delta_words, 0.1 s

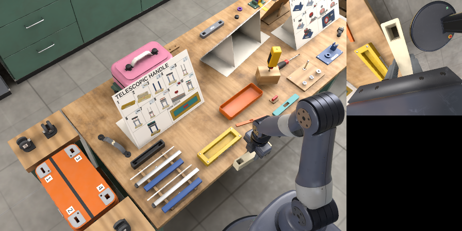R 332 1249 620, 1 100 0, 54 -1 -84, 33. Base. Camera 2189, 0 84 55, 100 0 0

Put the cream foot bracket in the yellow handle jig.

R left 62 down 3 away 14 ccw 4 close 33 B500500500
